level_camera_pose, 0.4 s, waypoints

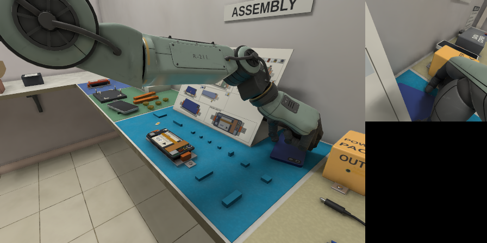R 286 274 433, 23 93 29, 80 -2 -60, 41, tips 19 15 149, 20 97 150, 8 52 90, -13 48 79. Camera 301, -2 43 90, 100 4 0
R571569358523593529580498440041t500500500i500500500m500500500r500500500

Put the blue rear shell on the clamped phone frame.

R571570358523593528580498440039t500503500i500499500
